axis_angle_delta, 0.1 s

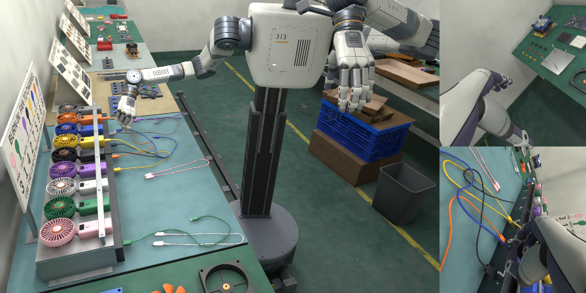R 84 -638 90, 27 -43 -86, 93 36 11, 0, tips 18 41 106, 19 53 108, 7 45 63, -10 43 56, -22 41 51. L 607 -16 498, 0 0 -100, -100 0 0, 96, tips 15 12 123, 21 -106 124, 4 -106 125, -13 -107 122, -28 -104 102. Base. Camera 1285 -321 791, -84 6 -54, 4 100 5

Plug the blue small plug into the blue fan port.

right position: -1.2 4.0 -1.6; rotation: 0.17 0.75 -0.64 2.3; thumb: 0.0 0.4 -0.2; index: 0.1 -0.4 -0.2; middle: 0.0 0.0 0.1; ring: -0.1 0.0 0.0; little: 0.0 0.0 0.1
left position: 0.0 0.0 0.0
base: 0.0 0.0 0.0
